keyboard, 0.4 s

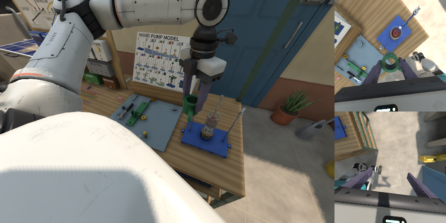R 459 183 -159, 0 100 0, 71 0 -70, 128. L 89 281 321, 0 100 0, 52 0 -85, 61. Base. Head 45 46. Camera 550, 0 71 70, 100 0 0

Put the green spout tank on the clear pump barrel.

L> d62 r66 w4 e7 x10
